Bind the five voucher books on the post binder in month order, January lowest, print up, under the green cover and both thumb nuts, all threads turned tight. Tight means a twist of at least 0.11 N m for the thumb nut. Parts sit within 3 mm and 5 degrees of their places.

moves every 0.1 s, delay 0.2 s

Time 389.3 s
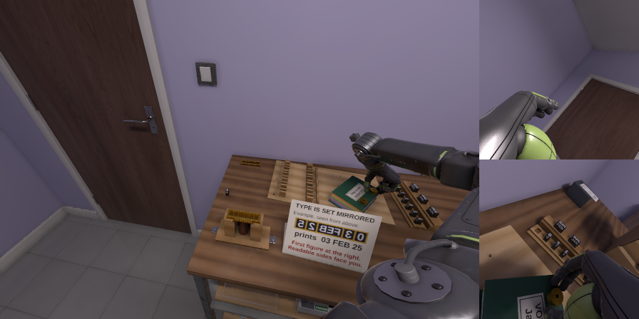C536 R620625378500600500600500497031t515524625i524569625m507569626r491540566l479539559e606554306 L373520247515488598592539491096t515512623i521394624m504394625r487393622l472396602e391613196 E467536

R492478497503493497500t500490500
R488479497504490496500
R485481497505487494500e507490485
R484482496505485494500
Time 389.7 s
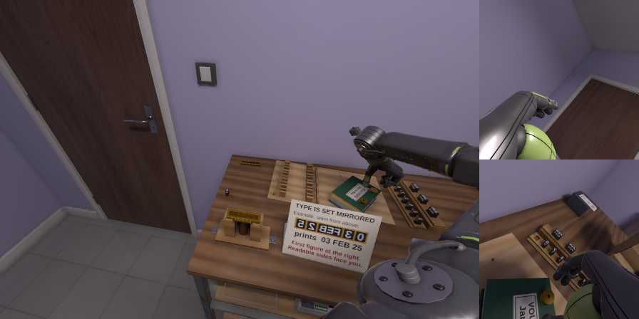C536 R618617377503600502600497503050t515515625i524579625m507580626r491540566l479539559e607551303 L373520247515488598592539491096t515512623i521394624m504394625r487393622l472396602e391613196 E467536

R483482496505485494500
R483483496505485494500
R484483496505485494500
R484483496505485494500
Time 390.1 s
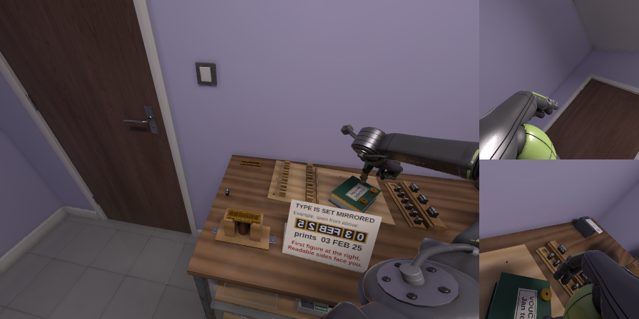C536 R611609376512599513595485526054t515513625i524581625m507582626r491540566l479539559e610546297 L373520247515488598592539491096t515512623i521394624m504394625r487393622l472396602e391613197 E467536

R484483496505484494500
R484483496505484494500
R484483496506485494500
R484484496505486495500
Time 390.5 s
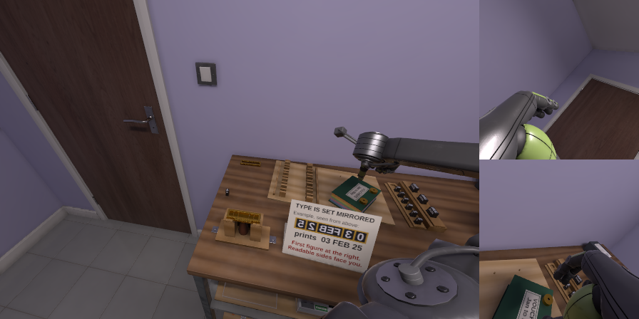C536 R604601375517596523585474546054t515513625i524581625m507582626r491540566l479539559e612540290 L373520247515488598592539491096t515512623i521394624m504394625r487393622l472396602e391614196 E467536

R486486496504487495500e502495487
R490489497504491496500
R494493499503494498500
R497497500
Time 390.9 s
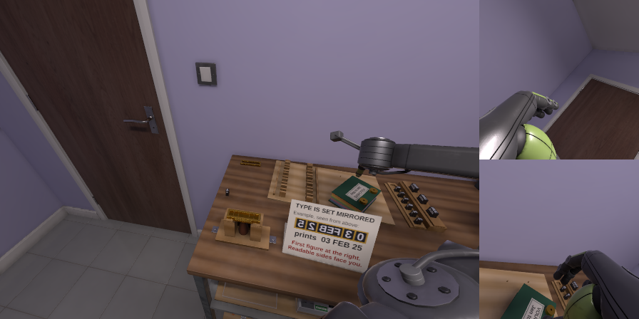C536 R598595374519592534571463560054t515513625i524581625m507582626r491540566l479539559e613536284 L373520247515488598592539491096t515512623i521394624m504394625r487393622l472396602e391613197 E467536

hold
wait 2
B500500499
B498498493
B494496482
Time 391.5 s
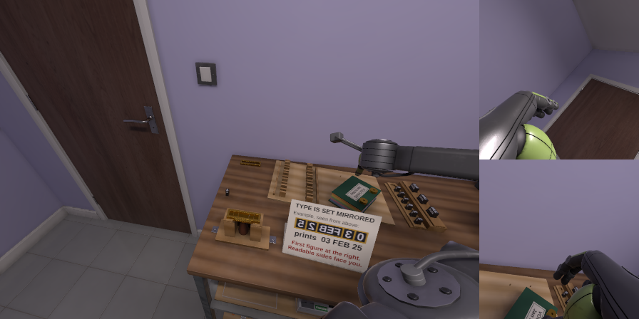C536 R597594374519591536568461562054t515513625i524581625m507582626r491540566l479539559e613535282 L373520247515488598592539491096t515512623i521394624m504394625r487393622l472396602e391613197 E467536

B489493469
B485490457
B482488447
B479487438
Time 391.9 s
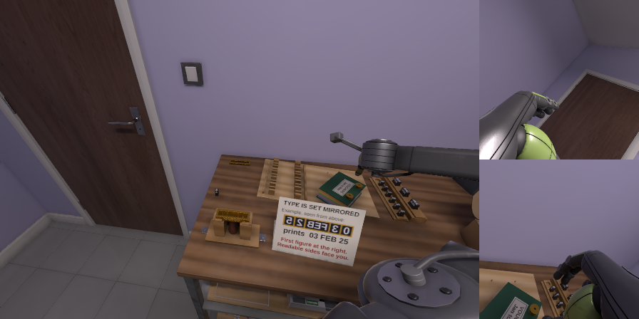C536 R597594374519591536568461562054t515513625i524581625m507582626r491540566l479539559e612535284 L373521247515488598592538491096t515512623i521394624m504394625r487393622l472396602e392613195 E467536

R500499499 B477485432
B476484428
B475484426
B475485426
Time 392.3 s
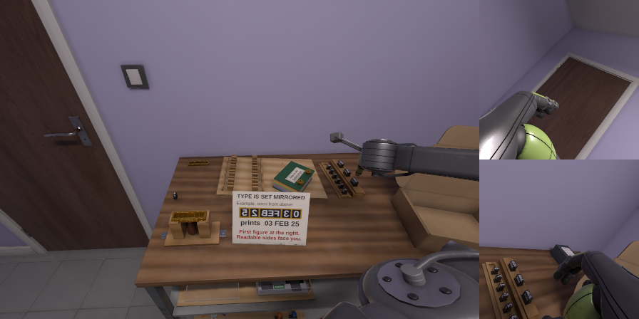C536 R597594374519591536568461562054t515513625i524581625m507582626r491540566l479539559e610535286 L373520247515488598592539491096t515512623i521394624m504394625r487393622l472396602e390613194 E467536

B476485428
B477486434
B480487441
B483489450
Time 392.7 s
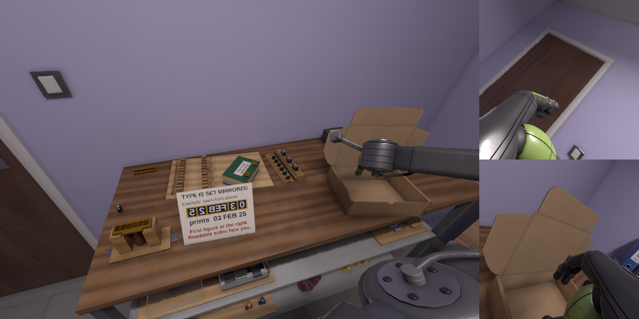C536 R597594374519591536568461562054t515513625i524581625m507582626r491540566l479539559e609535286 L373520247515488598592539491096t515512623i521394624m504394625r487393622l472396602e390613194 E467536

B487492461
B491494473
B496497486
hold
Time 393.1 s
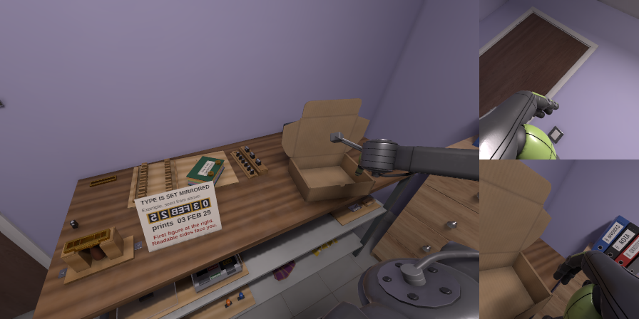C536 R597594374519591536568461562054t515513625i524581625m507582626r491540566l479539559e611535284 L373520247515488598592539491096t515512623i521394624m504394625r487393622l472396602e390614196 E467536

hold
hold
hold
hold
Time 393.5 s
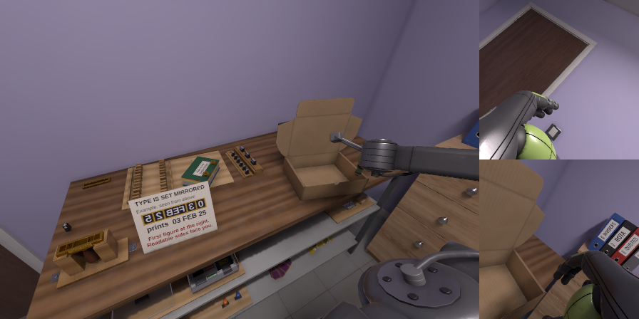C536 R597594374519591536568461562054t515513625i524581625m507582626r491540566l479539559e613535282 L373521247515488598592539491096t515512623i521394624m504394625r487393622l472396602e391614196 E467536

R495503505499496502500
R488508513498491503500
R482512519498488504500
R479514522497486506500
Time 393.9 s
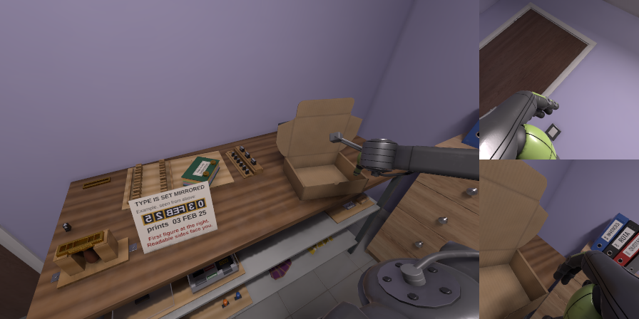C536 R595595376516592536566463565054t515513625i524581625m507582626r491540566l479539559e613535283 L373520247515488598592539491096t515512623i521394624m504394625r487393622l472396602e391614197 E467536

R478515524496484506500
R478515525497484506500
R478515524497484506500
R478515524497484506500
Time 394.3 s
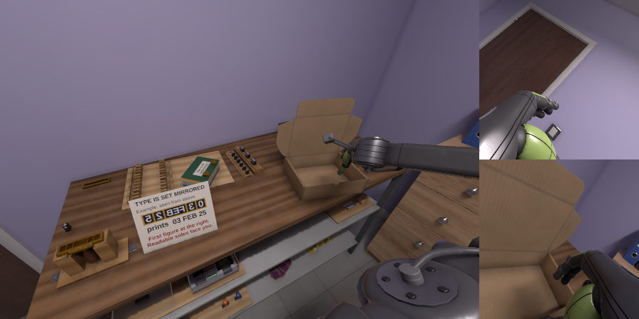C536 R586602386501594533553472580054t515513625i524581625m507582626r491540566l479539559e612539288 L373520247515488598592539491096t515512623i521394624m504394625r487393622l472396602e391613197 E467536

R477515525497484507500
R477515525497484507500
R478515524497484506500
R479516523497485505500
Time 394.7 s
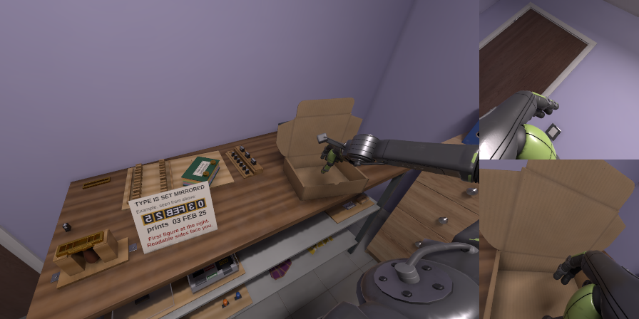C536 R576609397484595526534480592054t515513625i524581625m507582626r491540566l479539559e610544297 L373520247515488598592539491096t515512623i521394624m504394625r487393622l472396602e391613196 E467536

R481517520498486504500
R483518516498488503500
R487520511498492502500
R490522507498494500500
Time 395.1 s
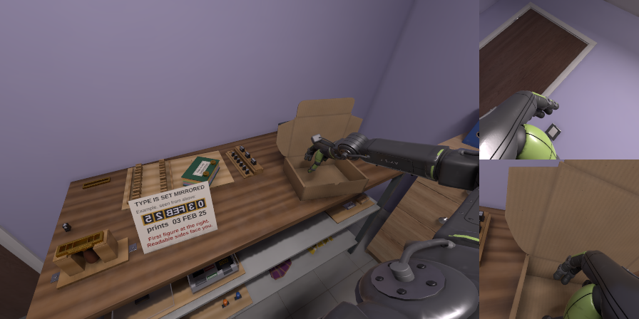C536 R567617406472594517514486598054t515513625i524581625m507582626r491540566l479539559e606553306 L373520247515488598592539491096t515512623i521394624m504394625r487393622l472396602e391613196 E467536

R491524505497495499500
R492524504497495499500
R492522503498496499500
R493520503499496499500
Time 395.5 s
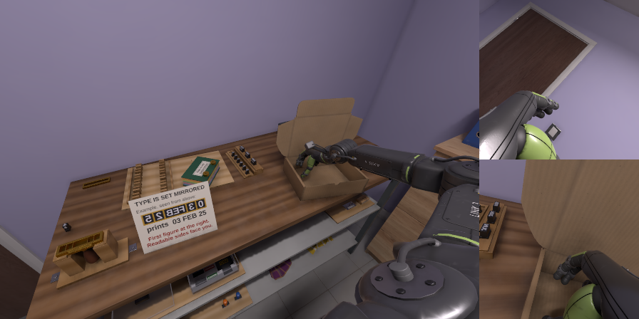C536 R563626410470595511505490599054t515513625i524581625m507582626r491540566l479539559e601561312 L373520247515488598592539491096t515512623i521394624m504394625r487393622l472396602e391613196 E467536

R495514502499497499500
R497508501
R498503500
hold
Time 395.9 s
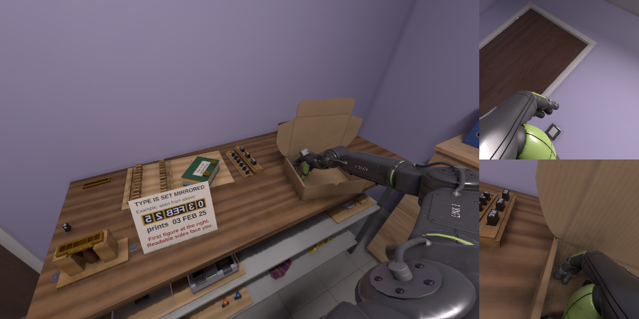C536 R560635411471595506499493600054t515513625i524581625m507582626r491540566l479539559e598568316 L373520247515488598592539491096t515512623i521394624m504394625r487393622l472396602e391613196 E467536

hold
hold
R495498498500499500500
R489498496
R484498493500499500500
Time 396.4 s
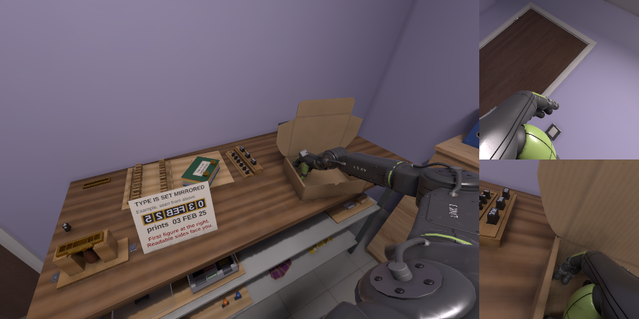C536 R559636412471595506499493600054t515513625i524581625m507582626r491540566l479539559e597568316 L373520247515488598592539491096t515512623i521394624m504394625r487393622l472396602e391613196 E467536

R481498491500499500500
R477497488500498500500
R474497486500498501500
R471498484500498501500
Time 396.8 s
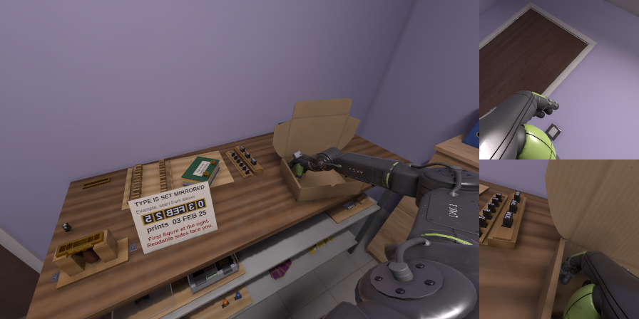C536 R552636409471595506497493600054t515513625i524581625m507582626r491540566l479539559e597568317 L373520247515488598592539491096t515512623i521394624m504394625r487393622l472396602e391613196 E467536

R468498482500497501500
R466497482500497501500
R466497482500497501500
R467498482499497501500
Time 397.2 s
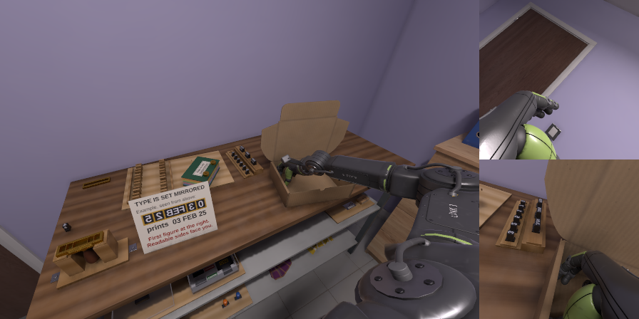C536 R539636402469595504493493600054t515513625i524581625m507582626r491540566l479539559e597568317 L373520247515488598592539491096t515512623i521394624m504394625r487393622l472396602e391613196 E467536

R467498482499497501500e495502505
R467498482500497501500e493505506
R468498483500497501500e493507505
R469498482500498501500
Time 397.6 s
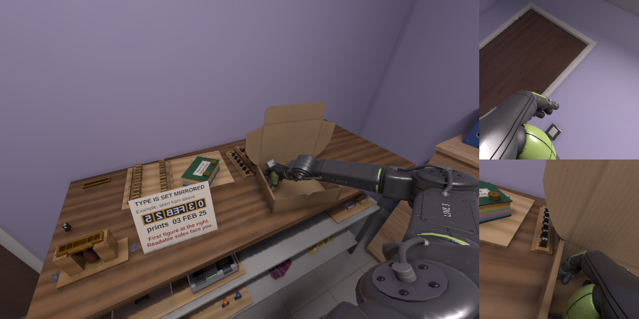C536 R524635395468595502489494599054t515513625i524581625m507582626r491540566l479539559e595570318 L373520247515488598592539491096t515512623i521394624m504394625r487393622l472396602e391613196 E467536

R469497483500497501500
R469498483500497501500
R469498483500497501500
R470498483499497501500
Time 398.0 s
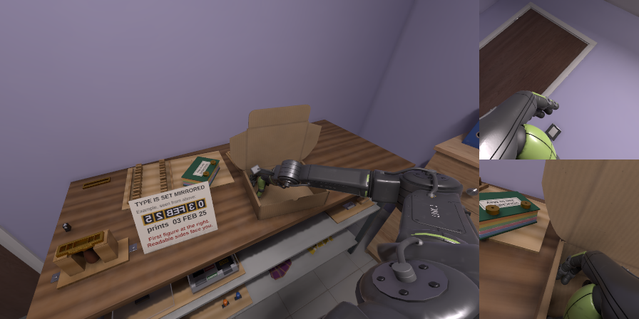C536 R510635387467594501485494599054t515513625i524581625m507582626r491540566l479539559e592574321 L373521247515488598592539491096t515512623i521394624m504394625r487393622l472396602e391614196 E467536

R471498485499498501500
R475498487500498501500
R480498489500498501500
R483498490
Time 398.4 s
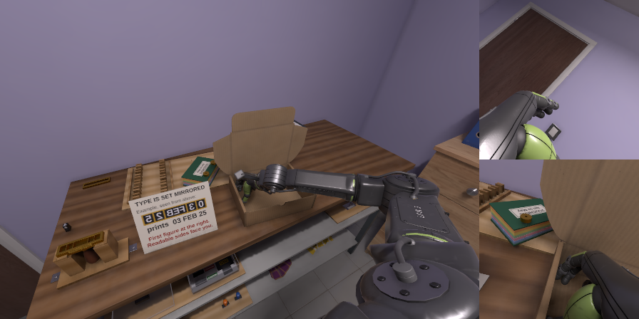C536 R498635381466594499482495598054t515513625i524581625m507582626r491540566l479539559e586579324 L373521247515488598592539491096t515512623i521394624m504394625r487393622l472396602e391614196 E467536

R485499491500499501500
R489499492
R492499494500499500500
hold
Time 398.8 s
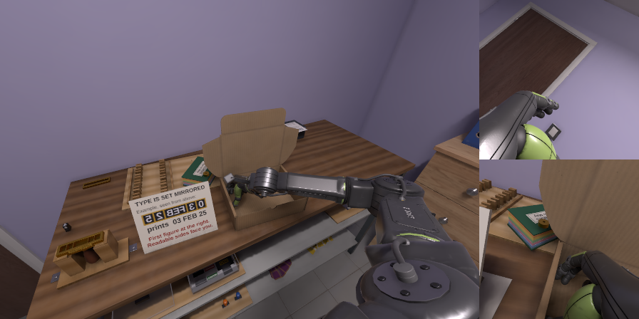C536 R489635377464593498480494598054t515513625i524581625m507582626r491540566l479539559e582582325 L373521247515488598592539491096t515512623i521394624m504394625r487393622l472396602e391614196 E467536

hold
hold
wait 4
R505491499501501500500
R509482499501502499500
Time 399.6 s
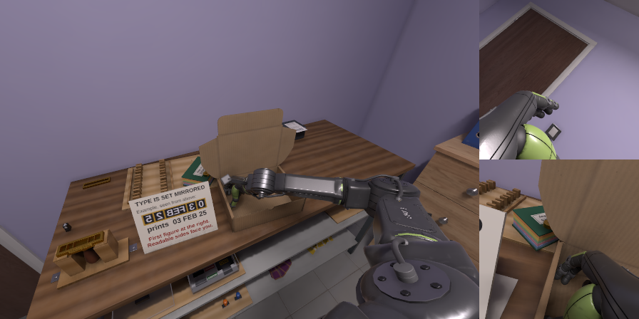C536 R488635376465593498479495598054t515513625i524581625m507582626r491540566l479539559e581583326 L373521247515488598592539491096t515512623i521394624m504394625r487393622l472396602e391614196 E467536

R513470497503503498500
R514461495505503497500
R515455493508502496500
R515452491510502496500t500495500i500505500m500504500
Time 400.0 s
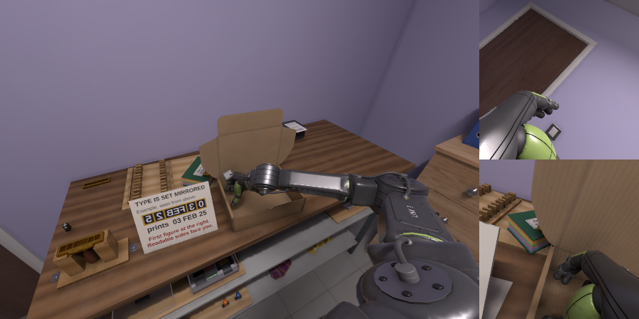C536 R491627376466594501482493598054t515513625i524581625m507582626r491540566l479539559e584579325 L373521247515488598592539491096t515512623i521394624m504394625r487393622l472396602e391614196 E467536

R515452489513502496500t500492500i500509500m500508500
R514454489515501495500
R513456489515500495500
R512460490515500495500
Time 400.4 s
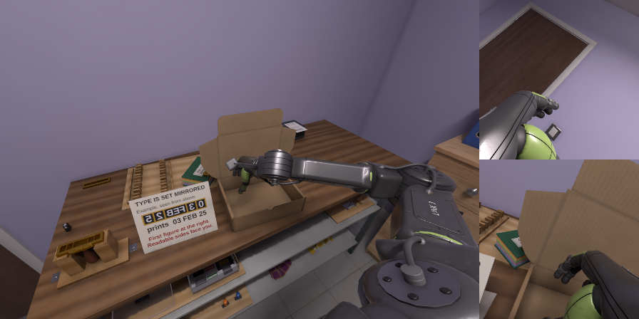C536 R498607373472595517484478596062t515509625i524585625m507585626r491540566l479539559e590572323 L373521247515488598592539491096t515512623i521394624m504394625r487393622l472396602e391614196 E467536

R509470492512500496500
R506481495508500498500
R503491498
hold
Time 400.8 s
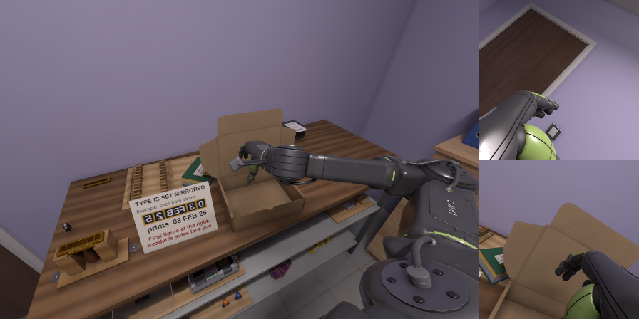C536 R503591369479591537482460590070t515505625i524590625m507589626r491540566l479539559e593567321 L373521247515488598592539491096t515512623i521394624m504394625r487393622l472396602e391614197 E467536

hold
hold
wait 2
R499500499
hold
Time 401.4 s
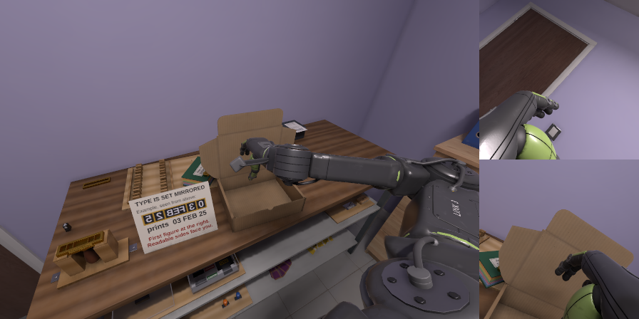C536 R503588369479590539482457589070t515505625i524590625m507589626r491540566l479539559e594566321 L373521247515488598592539491096t515512623i521394624m504394625r487393622l472396602e391614196 E467536

hold
R501499499
hold
hold
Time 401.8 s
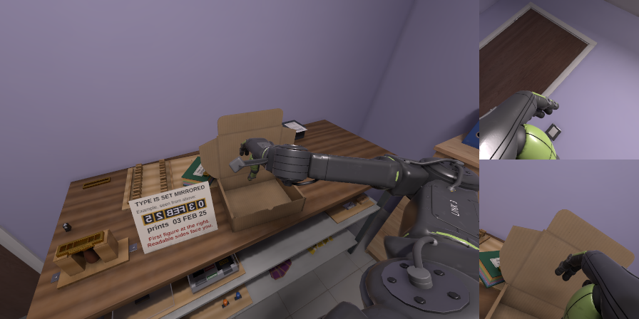C536 R503589369479590539482457589070t515505625i524590625m507589626r491540566l479539559e594566321 L373521247515488598592539491096t515512623i521394624m504394625r487393622l472396602e391614196 E467536

hold
hold
hold
hold
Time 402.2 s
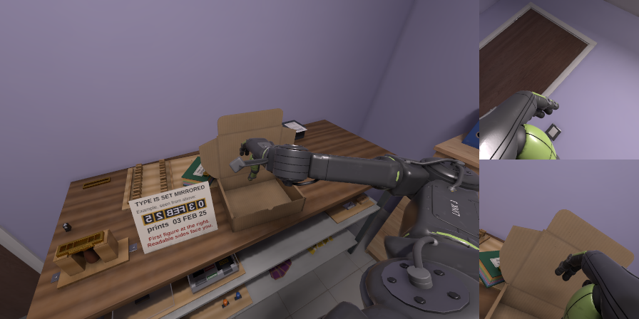C536 R503589369479590539482457589070t515505625i524590625m507589626r491540566l479539559e594566321 L373521247515488598592539491096t515512623i521394624m504394625r487393622l472396602e391614196 E467536

hold
